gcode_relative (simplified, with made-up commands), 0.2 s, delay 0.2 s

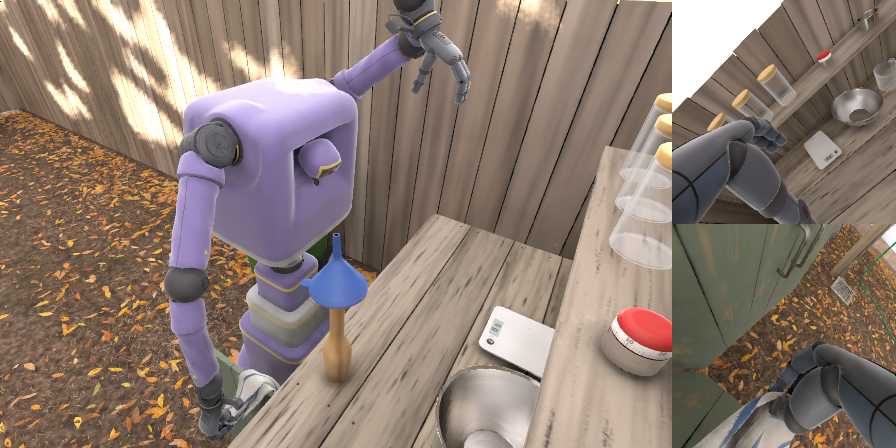R 209 -500 620, -1 50 -87, 0 -87 -50, 0, tips 17 28 104, 26 39 105, 7 39 105. L 470 39 1461, 0 0 -100, -100 1 0, 83, tips 17 11 104, 26 -92 107, 7 -92 107. Camera 754 -744 1685, -47 67 -58, 82 58 0

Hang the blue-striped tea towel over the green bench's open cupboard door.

T1 G91 G1 X0.0 Y0.0 Z0.0 A0.0 B0.0 C0.0 S33.0
T1 M100 (thumb) 0.9 -0.4 0.4
T1 M100 (index) 0.0 0.4 -0.3
T1 M100 (middle) 0.0 4.4 -0.3
